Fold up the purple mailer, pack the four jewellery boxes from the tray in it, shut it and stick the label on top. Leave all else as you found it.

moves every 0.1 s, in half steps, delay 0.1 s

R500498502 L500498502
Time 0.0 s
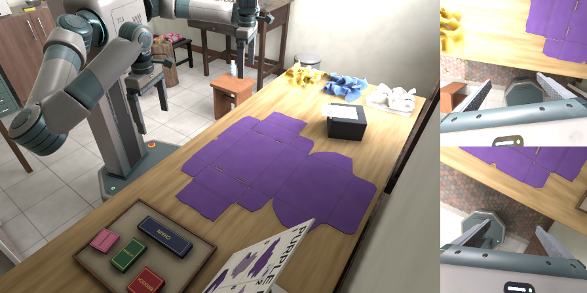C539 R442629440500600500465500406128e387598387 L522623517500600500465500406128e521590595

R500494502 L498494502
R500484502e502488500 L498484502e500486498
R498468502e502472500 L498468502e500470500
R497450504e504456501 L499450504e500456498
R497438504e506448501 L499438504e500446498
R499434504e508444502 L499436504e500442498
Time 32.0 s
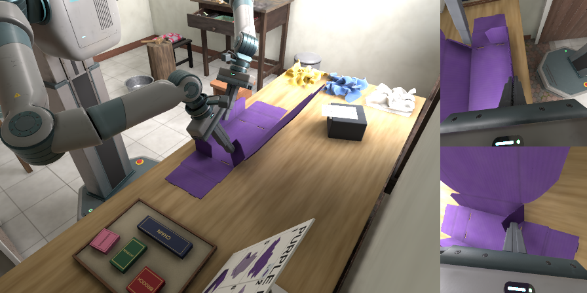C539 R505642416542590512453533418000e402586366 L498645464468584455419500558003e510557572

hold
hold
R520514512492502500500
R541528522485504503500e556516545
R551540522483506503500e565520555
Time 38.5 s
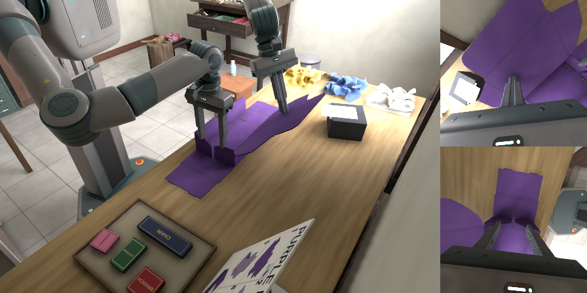C539 R490637420501600500419501559071e418581375 L548623434525593473408514464000e508538531

L518550491493466513500
L504512501496472511500
L492476509500474512500
L479446516501474515500
L467430524501476515500
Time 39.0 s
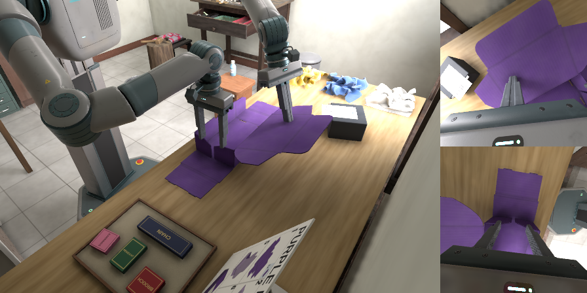C539 R490637420501600500419501559070e418582375 L549625434521595476417505445000e507540528

L457430531503476515500
L452438536503476517500
L451460552501478516500e509464540
L452482570501478518500
L447500598500476522500
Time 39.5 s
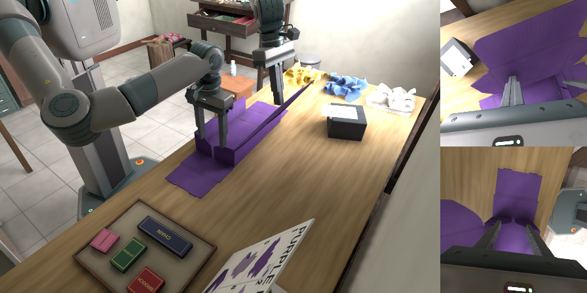C539 R490637420500600500419500559070e419582375 L540615442515597480427497432000e508532536

L441508619499472526500
L434516634497476528500
L431524637496480530500e509516642
L427532639496488530500e503524643
L425538636495494527500e496530640
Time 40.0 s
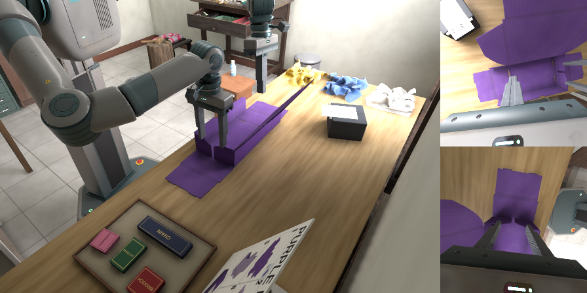C539 R490637420500600500419500559070e418581375 L528618466501598479440484422000e511532562

L423542634495500527500e488534638
L424542630495502526500
L433538615495502524500
L443530597496502520500
L461520564
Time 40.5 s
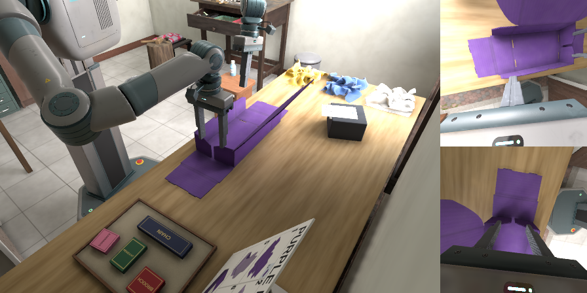C539 R490637420500600500419500559070e419581375 L514627492484596475444470423000e508539588

hold
hold
hold
hold
hold
hold
